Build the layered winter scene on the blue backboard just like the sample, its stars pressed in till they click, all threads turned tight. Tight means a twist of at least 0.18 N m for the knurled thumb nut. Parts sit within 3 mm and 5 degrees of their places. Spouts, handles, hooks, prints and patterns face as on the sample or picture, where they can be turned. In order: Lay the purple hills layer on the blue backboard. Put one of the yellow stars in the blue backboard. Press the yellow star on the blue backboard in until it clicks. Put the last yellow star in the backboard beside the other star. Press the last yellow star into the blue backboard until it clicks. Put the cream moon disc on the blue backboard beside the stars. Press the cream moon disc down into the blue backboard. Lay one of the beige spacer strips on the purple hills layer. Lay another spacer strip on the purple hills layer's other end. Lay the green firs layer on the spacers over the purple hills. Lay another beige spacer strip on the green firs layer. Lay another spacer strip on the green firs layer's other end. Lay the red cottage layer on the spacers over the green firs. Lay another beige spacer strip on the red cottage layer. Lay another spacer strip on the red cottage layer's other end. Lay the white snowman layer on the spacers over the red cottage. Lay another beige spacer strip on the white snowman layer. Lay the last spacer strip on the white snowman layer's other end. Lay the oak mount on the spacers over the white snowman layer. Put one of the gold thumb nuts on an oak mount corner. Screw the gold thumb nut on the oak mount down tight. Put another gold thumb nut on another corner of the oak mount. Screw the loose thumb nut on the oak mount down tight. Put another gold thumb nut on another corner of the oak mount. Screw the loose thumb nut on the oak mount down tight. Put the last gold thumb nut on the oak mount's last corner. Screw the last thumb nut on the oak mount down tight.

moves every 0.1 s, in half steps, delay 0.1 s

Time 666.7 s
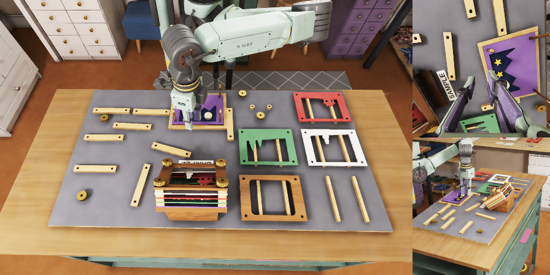C558 R483641352500600501529499596028e562594395

R445510440498502501500
R458516453
R476518473
R491518489
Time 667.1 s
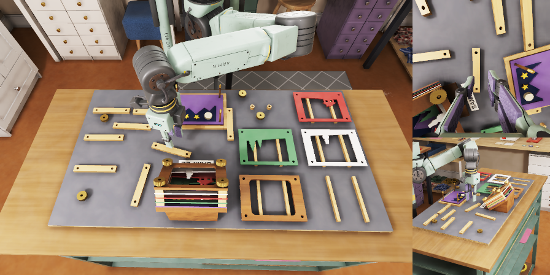C558 R472643340500600501530499595028e550594383

R499510498
hold
R500502500
hold
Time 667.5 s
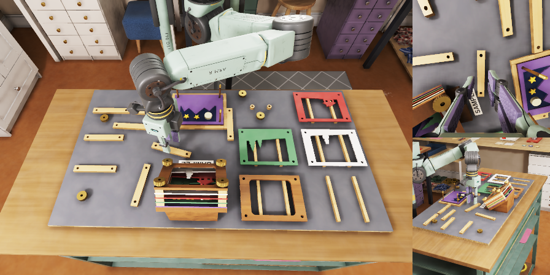C558 R470646339500600500530500595028e549595382

hold
hold
R500508500
R500518500
R500528500
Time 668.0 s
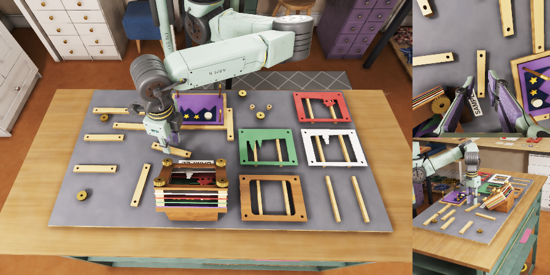C558 R470647339500600500530500595028e549596382

R500530500
R502526499
R502518499
R500510500
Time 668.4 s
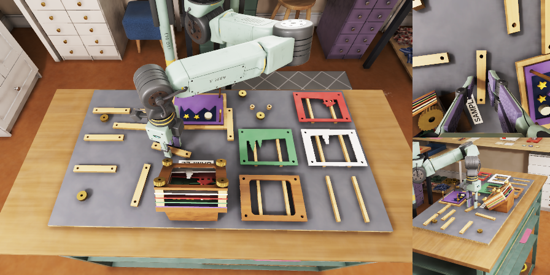C558 R470653338500600500530500595028e550598381

hold
hold
R500498500500500500484
hold
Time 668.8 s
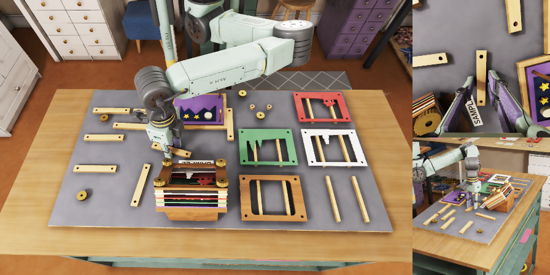C558 R470654338500600500530500595028e550599381

hold
hold
hold
hold
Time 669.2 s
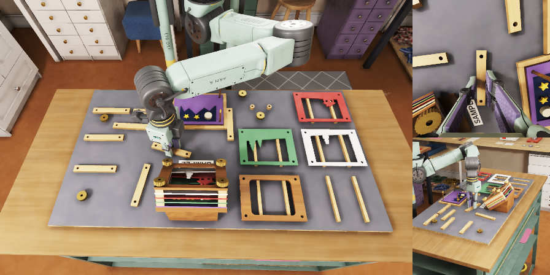C558 R470653338500600500530500595018e550599381

R500500500500500500494
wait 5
R500488500500502500500
R499472503500508500500
R501448509500530500500
R502428518500552500500
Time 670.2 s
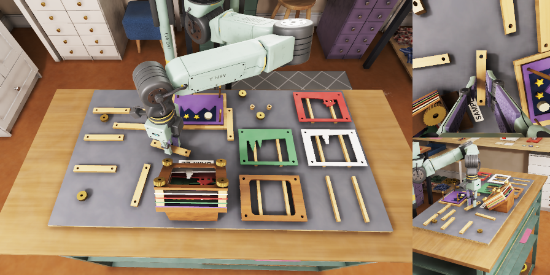C558 R470649339499600500535500594018e550598381

R502422537500568500500
R503428560501580497500
R504446581501586497500
R503468590502584499500
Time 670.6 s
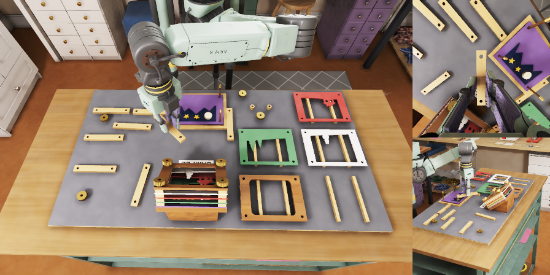C558 R471633349500600500578500563018e551595383

R505484597503582501500e524500523
R505494597503580501500e523496525
R503504583502560499500e519506514
R503512564502538499500e512516504
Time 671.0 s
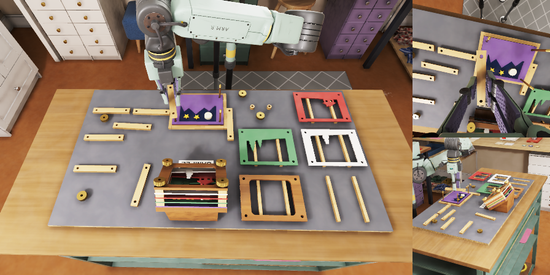C558 R472630368500600499600500510018e556596387

R503518538503518501500e508516502
R501518516503506501500
R499512503
hold
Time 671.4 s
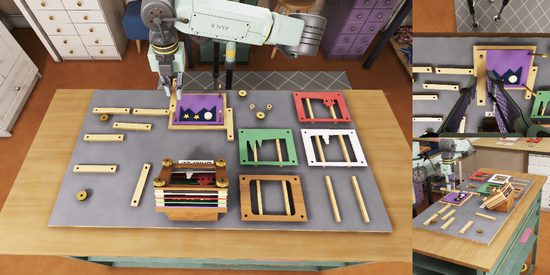C558 R473633375500600500600500497018e558599388

hold
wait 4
R498502501
R498506501
R500508500
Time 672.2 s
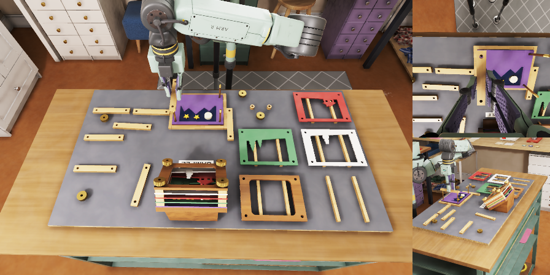C558 R473634375500600500600500498018e558599388

R500510500
R500510500
R500510500e504490510
R500510500e505482516
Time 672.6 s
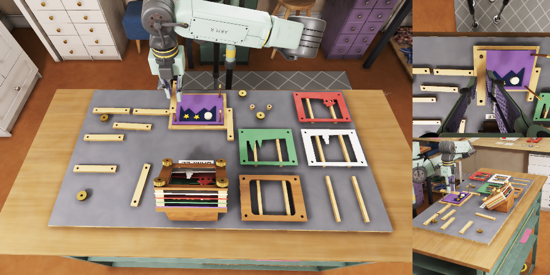C558 R473636375500600500600500498018e558600388

R500512500e505480516
R500512500e505488511
R500512500
R500510500
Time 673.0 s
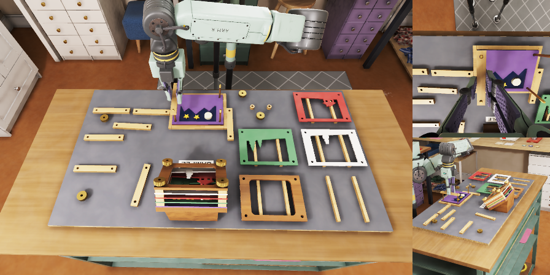C558 R473638375500600500600500498018e559596390

R500510500
R500510500
R500510500
R500512500
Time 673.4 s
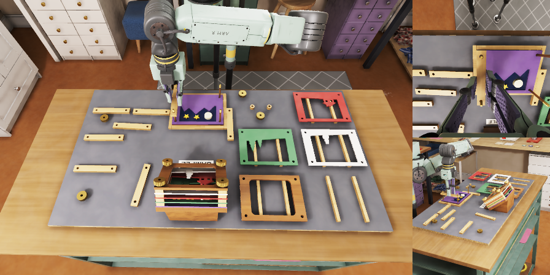C558 R473641375500600500600500498018e560597390

R500512500
R500510500
R500510500
R500512500
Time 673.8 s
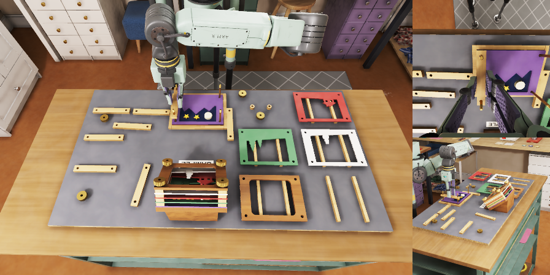C558 R473643375500600500600500498018e560598390

R500512500
R500510500
R500510500
R500510500
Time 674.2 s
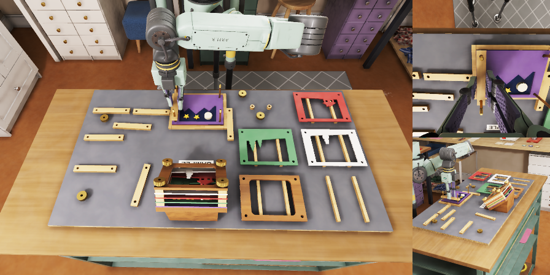C558 R473645375500600500600500498018e560599390

R500510500
R502510499
R502512499
R500512500
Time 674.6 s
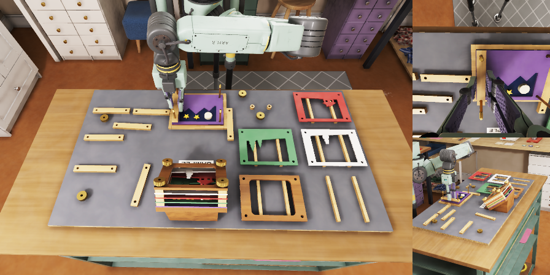C558 R473648375500600500600500498018e561601390

R498510501
R500508500
R500504500
hold
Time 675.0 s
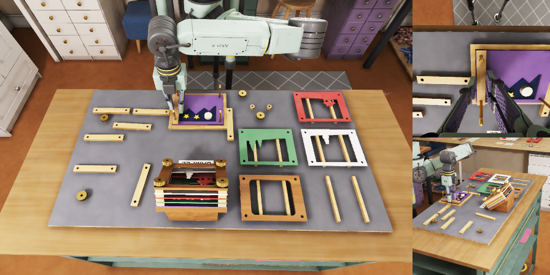C558 R473650375500600500600500498018e561602390

hold
R500500500500500500510
R500500500500500500507
hold
hold
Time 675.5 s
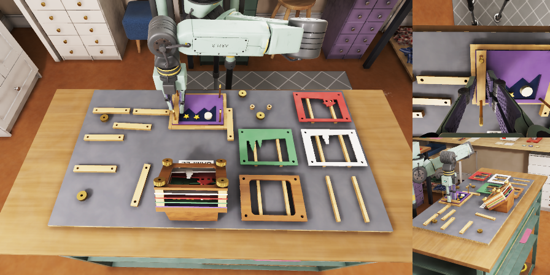C558 R473650375500600500600500498024e561602390

hold
hold
R500488500500496500500
R497476499500490500500
R490466499500464500500
